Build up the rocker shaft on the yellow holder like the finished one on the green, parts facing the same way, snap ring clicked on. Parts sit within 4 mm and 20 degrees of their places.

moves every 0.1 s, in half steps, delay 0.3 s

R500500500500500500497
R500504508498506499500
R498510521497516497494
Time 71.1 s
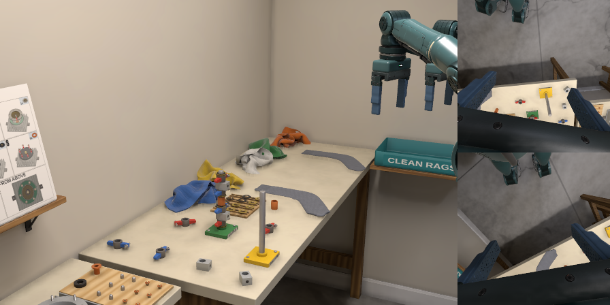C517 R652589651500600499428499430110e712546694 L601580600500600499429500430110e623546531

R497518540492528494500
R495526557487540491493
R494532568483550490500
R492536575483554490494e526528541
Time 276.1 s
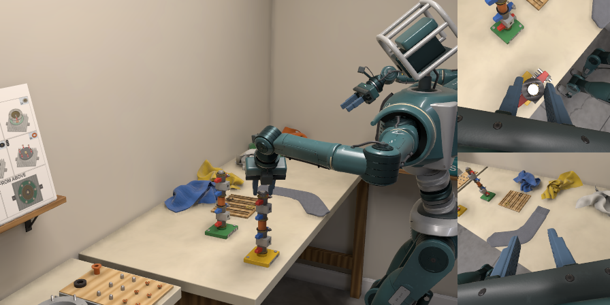C517 R612620787420558481477500597043e728590780 L523647626497586550600500507033e587603557

hold
hold
hold
hold
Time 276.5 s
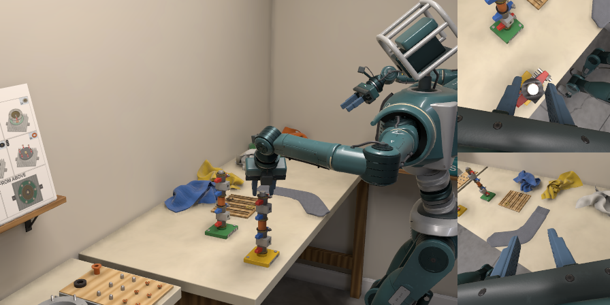C517 R612620787420558481477500597043e728590780 L523648626497587550600499506045e586603557

hold
L500484492
L501468489501498502500
L500472521501486502500
L497490563500474500500
L494510595499466498500
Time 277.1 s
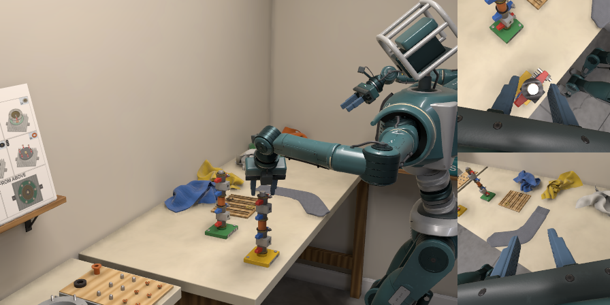C517 R612620787420558481477500597043e728590780 L523645625497586550600500507045e587602557

L491522608499462498497
L493528614502460499500
L493528616502460499500e425514550
L493528614500462500500e420512564
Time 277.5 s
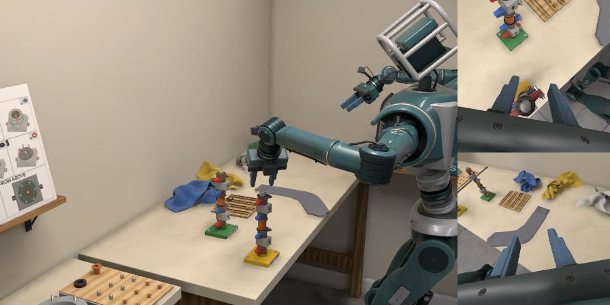C517 R612620787420558481477500597043e728590780 L522645639488587548597500526045e579604561

L493526614500462500500e418512577
L493528614502460499500
L492530612502460499500
L493536608500462500500
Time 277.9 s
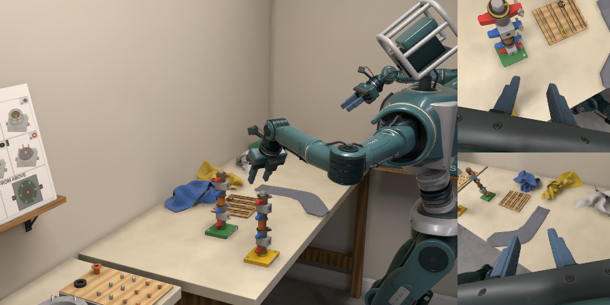C517 R612620787420558481477500597043e728590780 L520651664475587543586500551042e563607574

L494544605500464500500
L495556599500468500500
L495568595502472499500e470534608
L495578585502476499500e483536600
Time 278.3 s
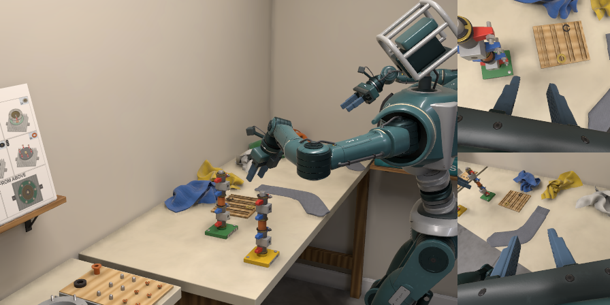C517 R612620787420558481477500597043e728590780 L518658687464587534569500573042e548612597

L496586576500478500500
L497588563500482500500
L496580551500486500500
L496562537500490500500
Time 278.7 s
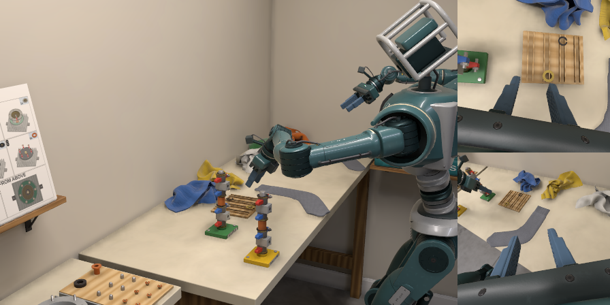C517 R612620787420558481477500597043e728590780 L517672707458587527553499585042e544620620

L498542523
L499520511
hold
hold
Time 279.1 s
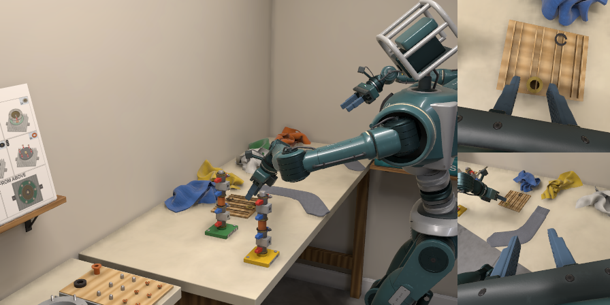C517 R612620787420558481477500597043e728590780 L516687717456587523545500589042e545628631

L499500498500498500500
hold
hold
L496516501
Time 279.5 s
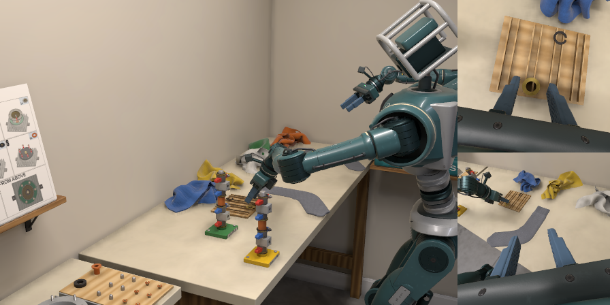C517 R612620787420558481477500597043e728590780 L516689718456587522545500589042e545628632

L495532504
L495540504
L499532502
L500520500
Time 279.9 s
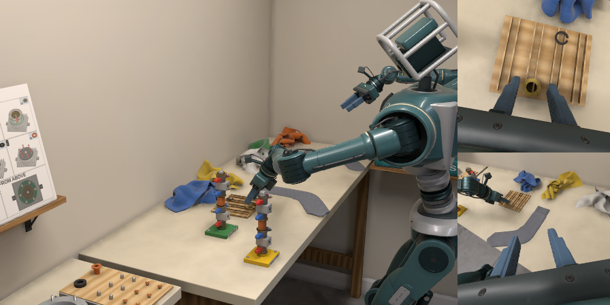C517 R612620787420558481477500597043e728590780 L516692718455587522544500590042e546630632

L500508500500500500486
hold
hold
hold
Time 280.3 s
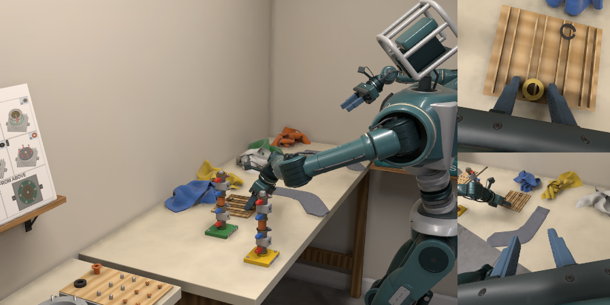C517 R612620787420558481477500597043e728590780 L516697718455587522544500590042e547632633

L500498500
L500484500
L499470498
L499466498
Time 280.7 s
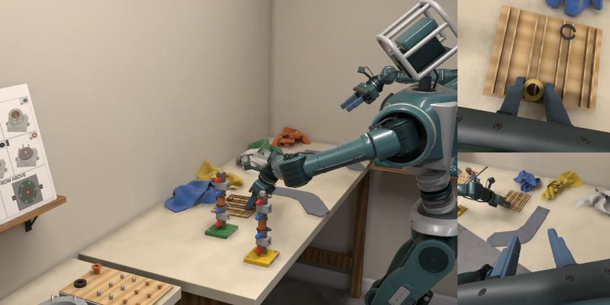C517 R612620787420558481477500597043e728590780 L516697718455587522544500590031e547632633

L502472499
L500482500
hold
hold
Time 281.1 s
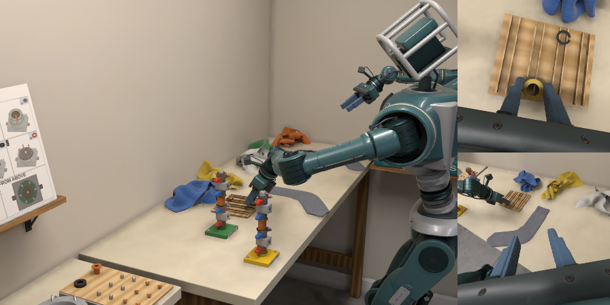C517 R612620787420558481477500597043e728590780 L516690718455587522544500590031e546629632

hold
L503486487500504500500
L503470468500508500500e491476459
L501450446500512500500
L505436428500516500500
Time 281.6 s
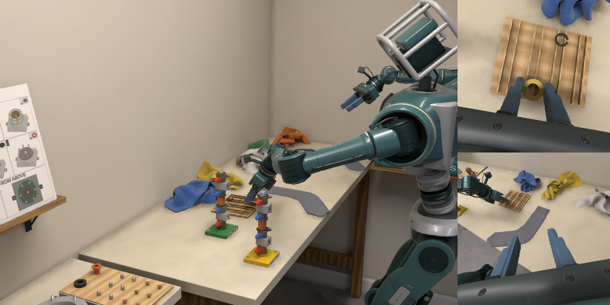C517 R612620787420558481477500597043e728590780 L516689718456587522545500590031e545628631

L505424415500520500500
L506420411500520500500
L506420411500520500500
L506420411499520498500
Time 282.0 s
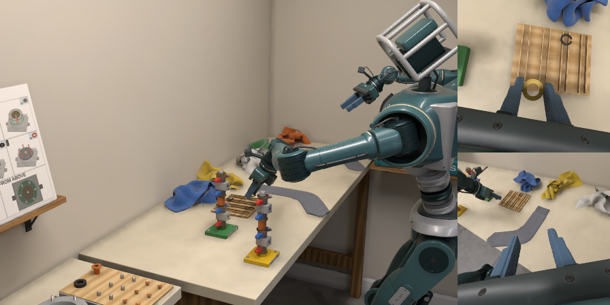C517 R612620787420558481477500597043e728590780 L516678705458586527553500585031e544620613

L505422407499522498500
L506426405500520500500
L507434398498520501500
L507442392498518501500
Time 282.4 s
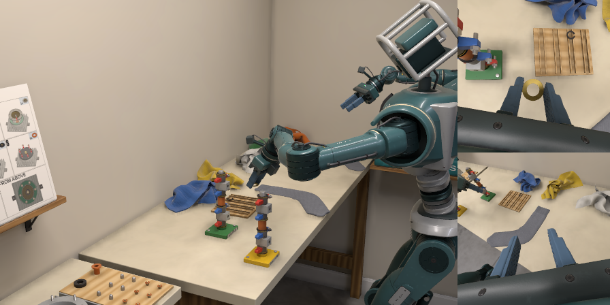C517 R612620787420557481477500597043e728590780 L518661687462586533565499576031e551612591

L506454388500518500500
L507466386499516498500
L506472382499514498500
L506478382500514500500
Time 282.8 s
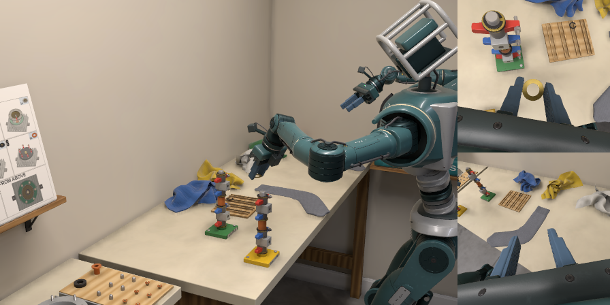C517 R612620787420557481477500597043e728590780 L520647665467586538575500566031e566606572

L507488390500512500500
L505498401498508501500
L504508426498504501500
L503510451e534502486
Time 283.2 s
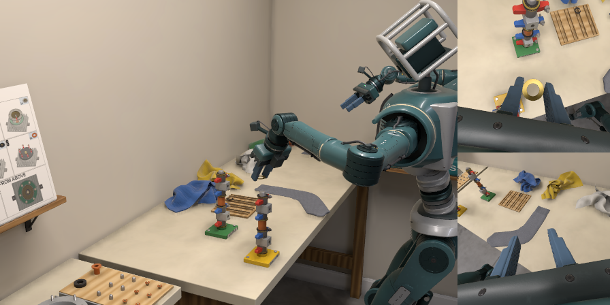C517 R612620787420557481477500597043e728590780 L521642640471586542582499558031e585603558

L500506477
hold
L500502500
hold
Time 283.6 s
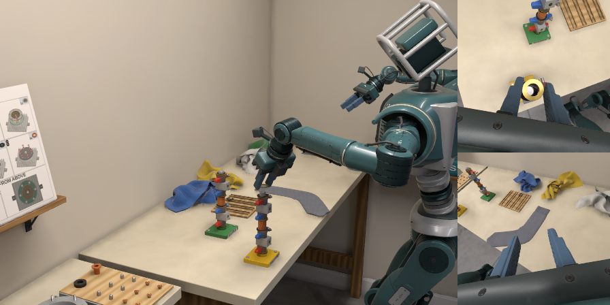C517 R612620787420558481477500597043e728591780 L522643626472586542583499556031e594603554

hold
L499502502
L497504503
L497510503
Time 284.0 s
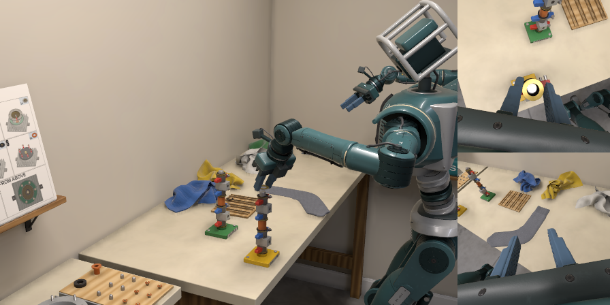C517 R612620787420558481477500597043e728591780 L522643626472586542583500556031e594603554

L498516501
L500518500
L500516500
hold
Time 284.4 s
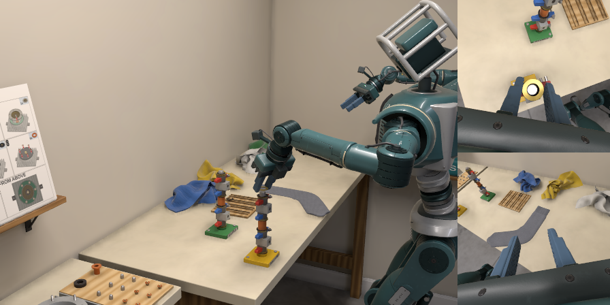C517 R612620787420558481477500597043e728591780 L522645626472586542583499556031e593603554

hold
hold
L500502500500500500512
hold
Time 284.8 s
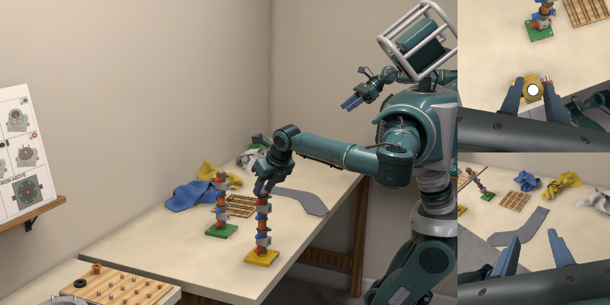C517 R612620787420558481477500597043e728591780 L522647626472586542583500556031e594603554

hold
hold
hold
hold
L504480493
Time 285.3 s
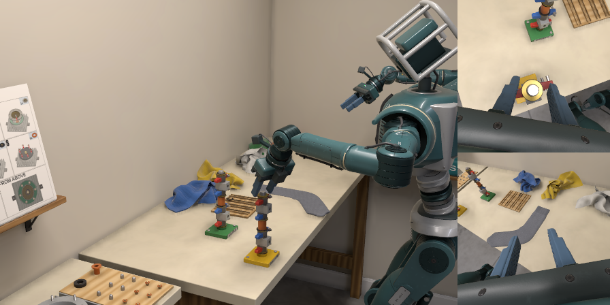C517 R612620787420558481477500597043e728591780 L522647626472586542583500556043e594603554

L509462493500500500497
L503448524
L493446562500502500500
L481448595
L476456606500502500496
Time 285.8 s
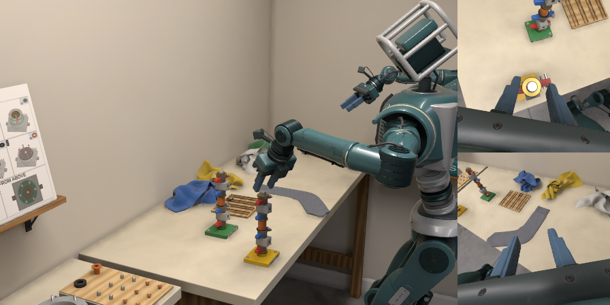C517 R612620787420557481477500597043e728591780 L523640627472586542583500556040e593603555

L476466613e399498568
L475474617e403492577
L473486618500502500500e411490583
L473494620e419492589
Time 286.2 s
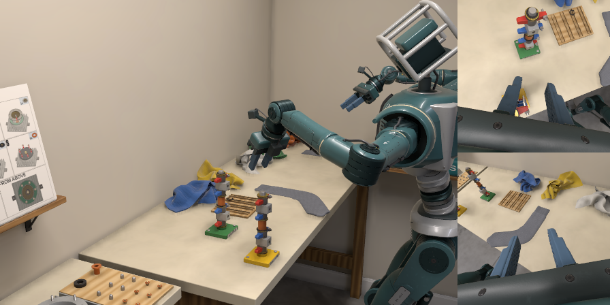C517 R612620787420558481477500597043e728590780 L518631649473587542584500554036e573604565

L473498620
L473498620501502502500
L473500620
L473504618502502499500
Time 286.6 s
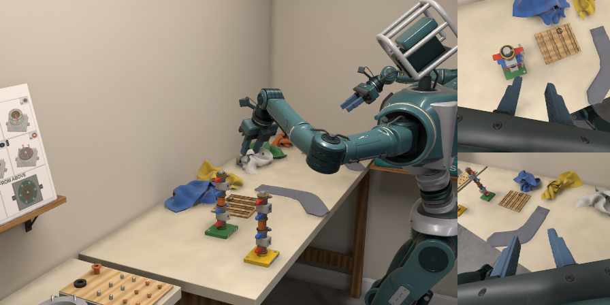C517 R612620787420558481477500597043e728590780 L512629674474587542584500554036e555602584

L473510618502502499500
L472520616
L476542606501502502500
L479568595
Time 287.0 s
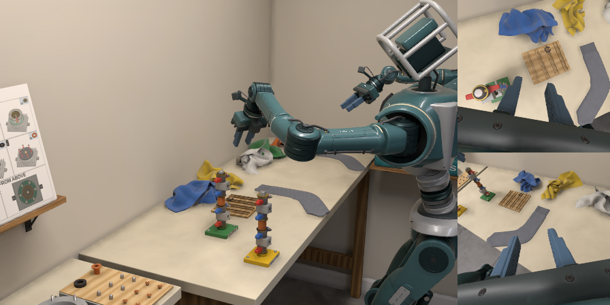C517 R612620787420558481477500597043e728590780 L506630699475587543585499552036e544601607

L482592576
L485606556
L486614547502502499500
L487616543
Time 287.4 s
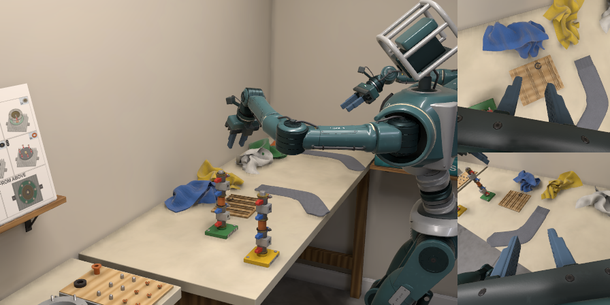C517 R612620787420558481477500597043e728590780 L502642719474587543586500551036e542606626

L489616543
L489616541
L488608539
L491598534
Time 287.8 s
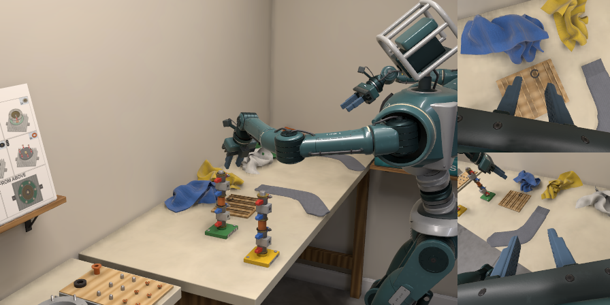C517 R612620787420558481477500597043e728590780 L500666729475587543586499551036e543617637

L492572525
L494548514
L498524507
hold
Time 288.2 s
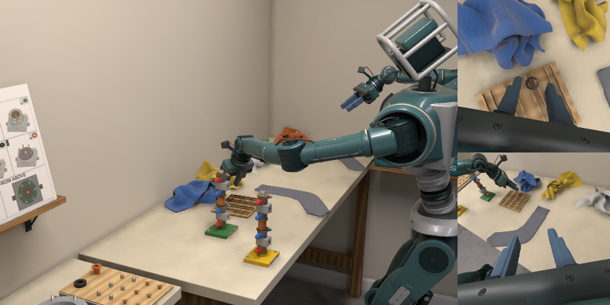C517 R612620787420558481477500597043e728590780 L498686737475587544586499550036e547626648

hold
L499500498
hold
hold
L500500500500492500500
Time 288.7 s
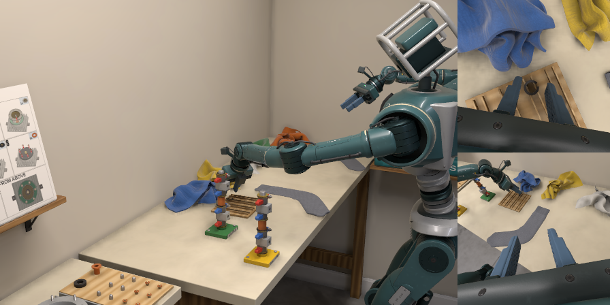C517 R612620787420558481477500597043e728590780 L498689738475586544586499551036e548627650

L500500500500482500500
L501500498500474500500
L501500498500468500500
L501500498500472500500
L500500500500482500500
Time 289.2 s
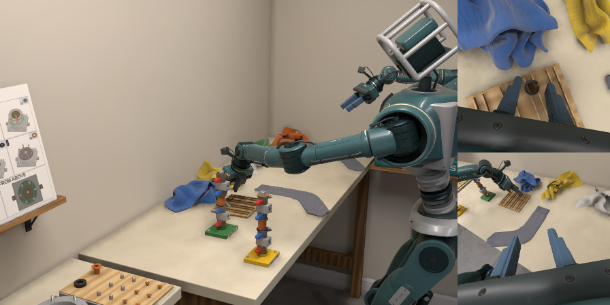C517 R612620787420558481477500597043e728590780 L498689738471586541582499558036e548627650

L500500500500490500500
hold
L500500500
hold
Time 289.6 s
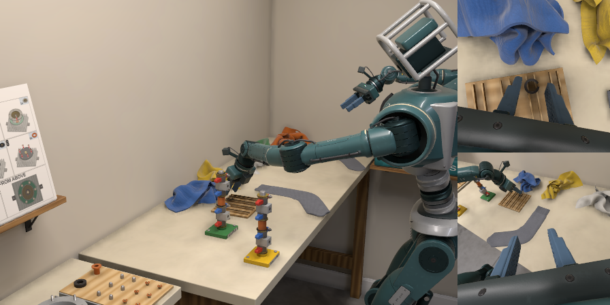C517 R612620787420558481477500597043e728590780 L498689737465586536571500571036e548626651

L500502500
L497516503
L493528506
L495534505
L499528502
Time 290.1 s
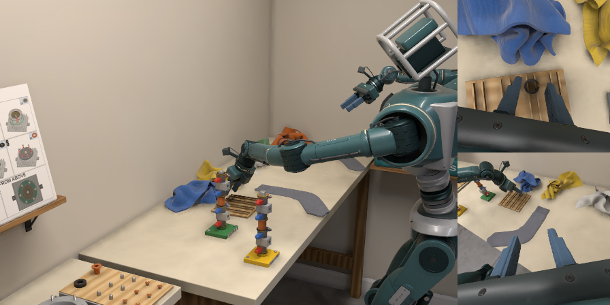C517 R612620787420558481477500597043e728590780 L497690737464586536570500571036e549627652

L500518500
hold
hold
L500500500500500500487
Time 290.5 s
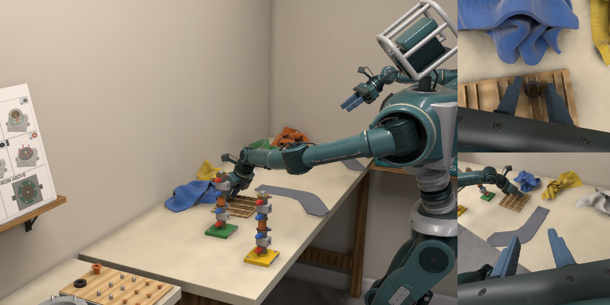C517 R612620787420558481477500597043e728590780 L497696738464586536570499571036e551629655

hold
hold
hold
L500496500
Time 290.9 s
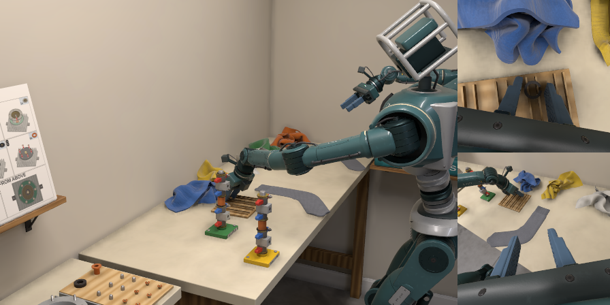C517 R612620787420558481477500597043e728590780 L497696738464586536570500571027e551630655

L500484500
L500470500
L500466500
L499472498
L499484498
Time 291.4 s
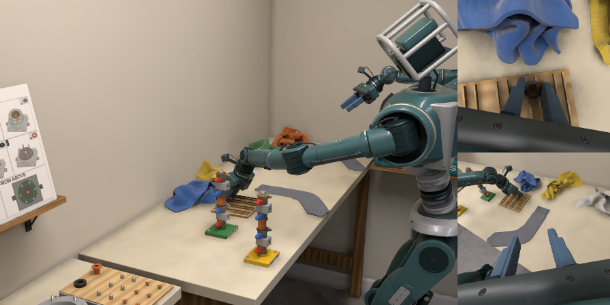C517 R612620787420558481477500597043e728590780 L497694738464586536570500571026e550628654

hold
hold
L501500502
L500496500
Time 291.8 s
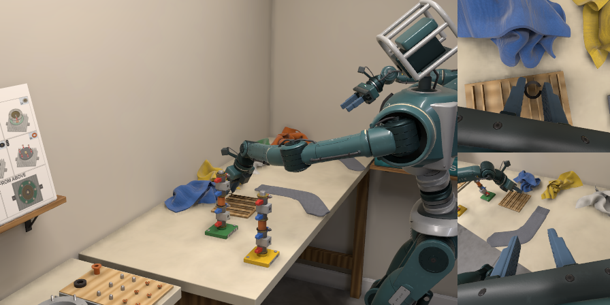C517 R612620787420558481477500597043e728590780 L497689738464586536570499571026e549626653

L501480496e491482490
L503460487
L504432478500502500500
L506408469
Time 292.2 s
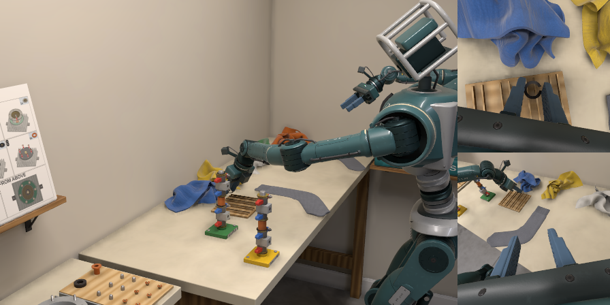C517 R612620787420558481477500597043e728590780 L497687738464586536570499571026e548625652

L507392465499502498500
L508388462
L509388458500504500500
L511394449
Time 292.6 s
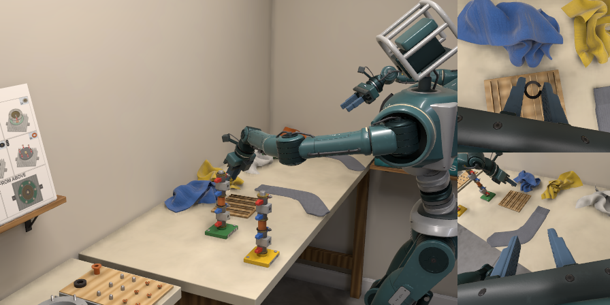C517 R612620787420558481477500597043e728590780 L498670732465586536571499571026e544616642

L514406432
L519422414499502498500
L521446398
L522468388498504501500
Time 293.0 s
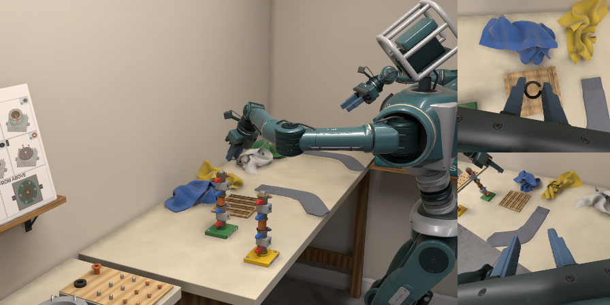C517 R612620787420557481477500597043e728590780 L501647721465586537572499569026e542606629

L524488385
L525500381
L525506381
L525506381499502498500
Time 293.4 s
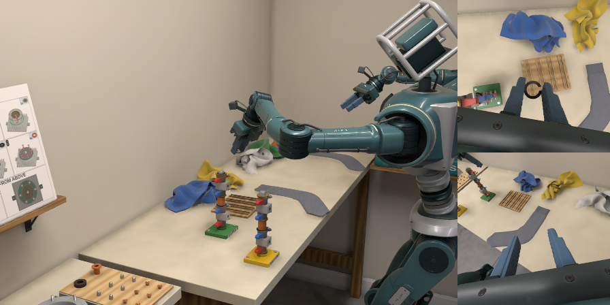C517 R612620787420557481477500597043e728591780 L505639699466586537573500568026e544604607

L525504383
L525504381
L525506381499502498500
L525504381
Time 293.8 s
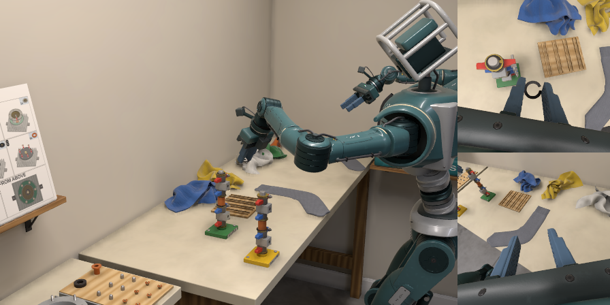C517 R612620787420557481477500597043e728591780 L511639673466586538574500567026e555605584

L525506381500502500500
L526506385500502500500
L524508392
L520512403
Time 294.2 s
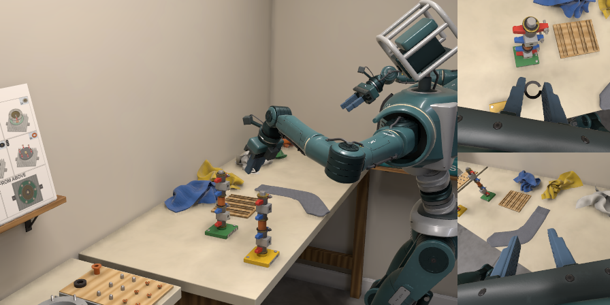C517 R612620787420557481477500597043e728591780 L517640648467586538575499567026e574605565

L515514429
L510512456
L502506479e514506492
hold
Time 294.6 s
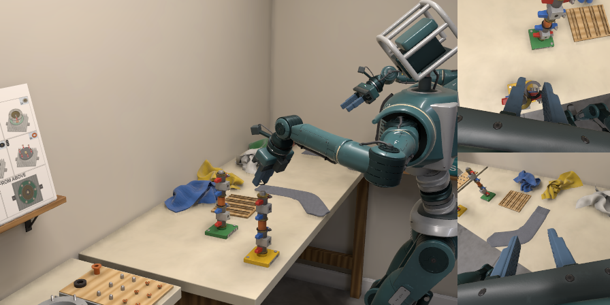C517 R612620787420557481477500597043e728590780 L521642628467586538575499566026e592603555

hold
hold
L501502502
L499504504
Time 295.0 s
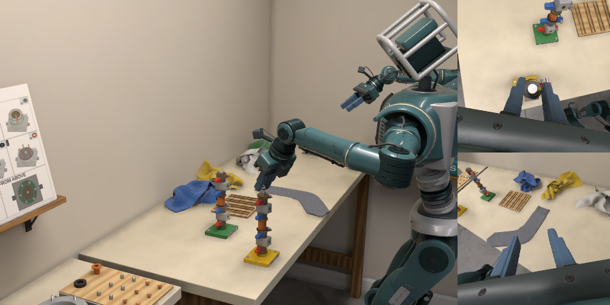C517 R612620787420558481477500597043e728590780 L522643626467586538575499566026e594603554

L499508502
L498514501
L500516500
L502514499
L500508500
